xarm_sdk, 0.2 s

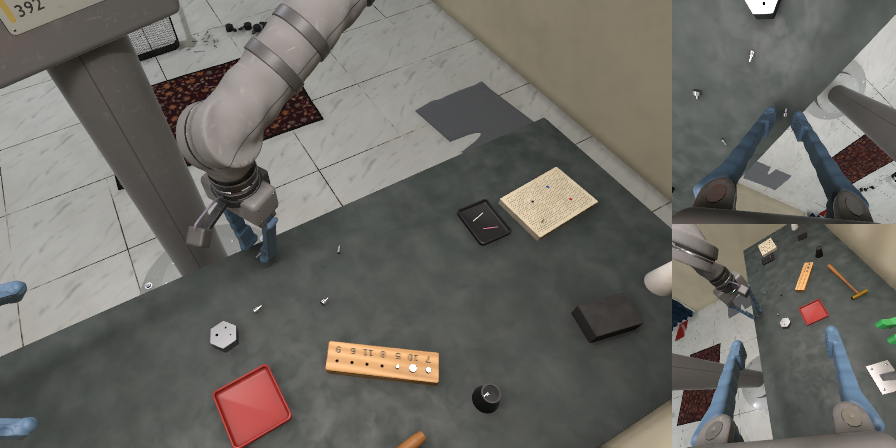R 515 -259 218, 14 77 -62, 92 -34 -21, 124. L 442 39 30, 0 0 -100, -96 -29 0, 25. Camera 848 -91 667, -46 33 -82, 63 78 -4
right.set_servo_cartesian([514.6, -258.6, 218.3, -161.5, -49.0, 55.6])
right.set_gripper_position(850)
left.set_servo_cartesian([442.1, 39.2, 30.2, 180.0, 0.0, -72.9])
left.set_gripper_position(172)

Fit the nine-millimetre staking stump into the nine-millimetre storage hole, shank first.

left.set_servo_cartesian([442.4, 38.3, 23.2, 180.0, 0.0, -73.8])
left.set_gripper_position(110)
